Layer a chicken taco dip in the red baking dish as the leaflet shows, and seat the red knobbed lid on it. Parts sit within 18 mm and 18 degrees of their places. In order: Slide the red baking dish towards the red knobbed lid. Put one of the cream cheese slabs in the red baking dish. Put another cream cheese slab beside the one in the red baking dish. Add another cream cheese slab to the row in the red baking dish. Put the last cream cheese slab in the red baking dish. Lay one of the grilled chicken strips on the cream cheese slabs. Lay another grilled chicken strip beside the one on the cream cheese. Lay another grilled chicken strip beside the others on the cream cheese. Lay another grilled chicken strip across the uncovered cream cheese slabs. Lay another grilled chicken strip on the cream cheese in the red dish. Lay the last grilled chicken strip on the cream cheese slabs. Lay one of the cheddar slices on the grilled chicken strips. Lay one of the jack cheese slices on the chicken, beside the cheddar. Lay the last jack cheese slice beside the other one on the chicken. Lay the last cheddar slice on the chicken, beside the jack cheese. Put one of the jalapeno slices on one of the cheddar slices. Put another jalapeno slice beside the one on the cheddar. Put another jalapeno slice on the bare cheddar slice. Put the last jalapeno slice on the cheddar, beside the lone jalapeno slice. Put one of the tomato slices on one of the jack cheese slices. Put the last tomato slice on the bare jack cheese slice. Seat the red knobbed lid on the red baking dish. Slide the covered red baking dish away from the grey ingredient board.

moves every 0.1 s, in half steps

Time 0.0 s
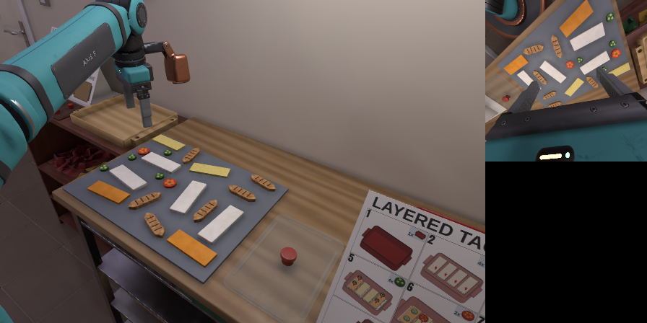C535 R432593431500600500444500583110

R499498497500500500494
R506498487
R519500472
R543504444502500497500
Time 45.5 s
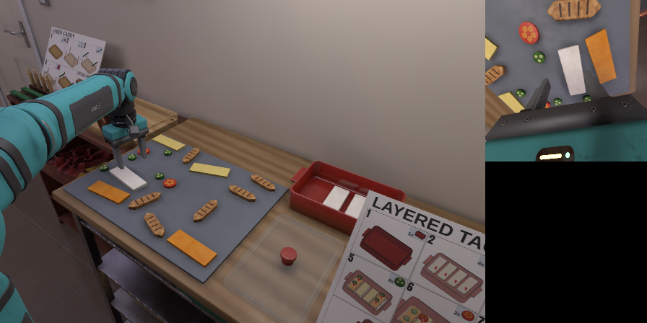C535 R415638445501600500433501426064

R464528503
R486520502
R494512500
R499504499
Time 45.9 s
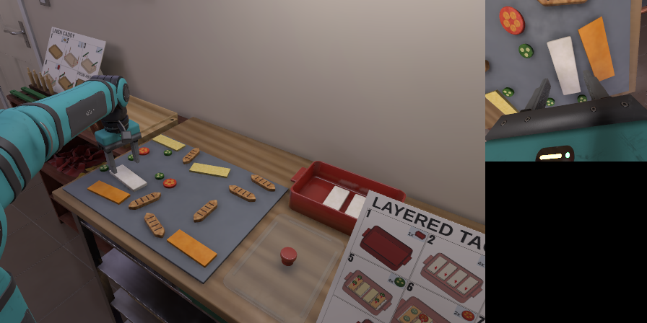C535 R410642445501600500433500426064

hold
hold
hold
hold
R497514497
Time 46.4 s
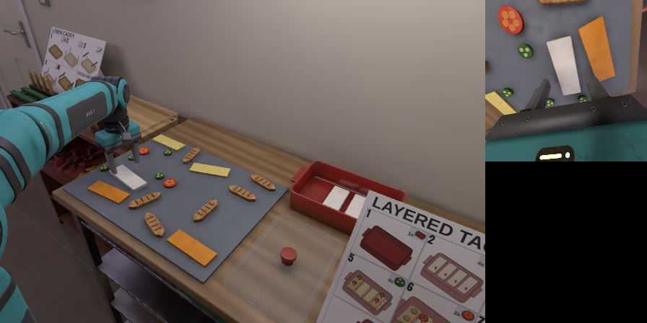C535 R410643445500600500433500426064

R497532497
R497548497
R500554497
R500546497
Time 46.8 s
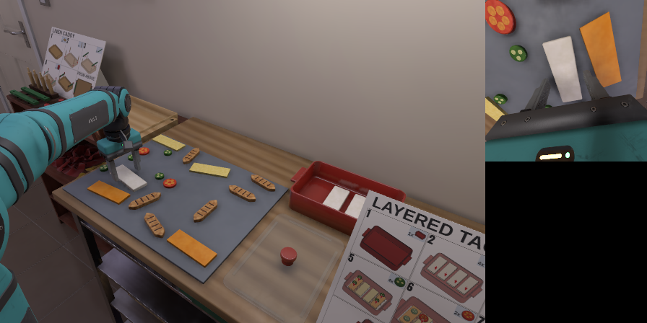C535 R410649445500600500433500426064

R500532497
hold
R499504499500500500479
hold
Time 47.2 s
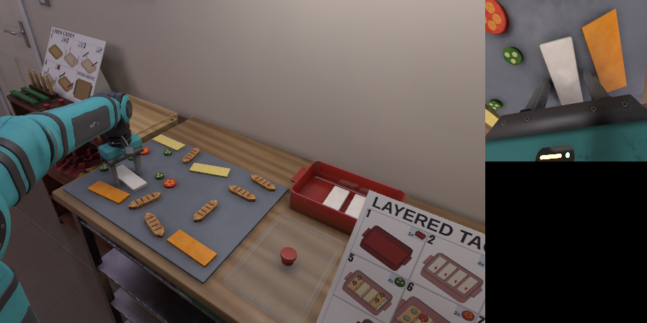C535 R410653445500600500433500426054

hold
R500498497
R500494497
R500476497
R500450497
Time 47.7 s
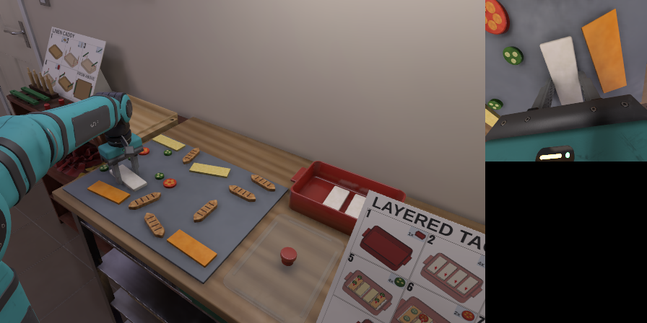C535 R410653445500600500433500426047

R510416496
R527392494500504500500
R564390491500512500500
R604406487500522500500
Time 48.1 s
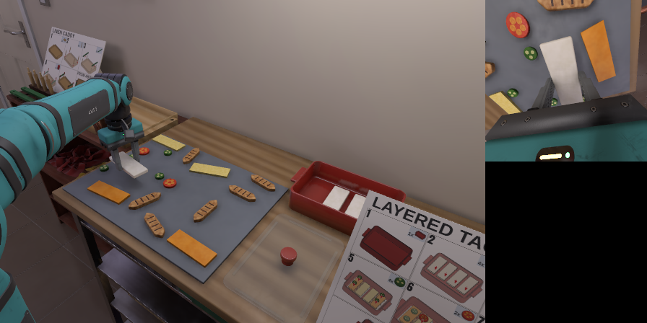C535 R414638445500600500432500427047

R641436483500534500500
R663462482500546500500
R675480480499554499500
R677492480500560497500
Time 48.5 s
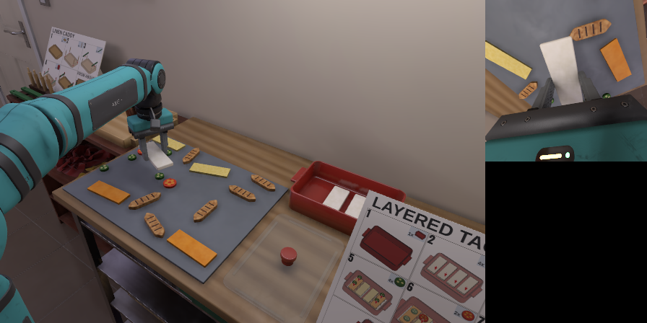C535 R438630443499600500417499444047

R680496480499560497500
R679498479499562497500
R681498479499562497500
R679500479499564497500
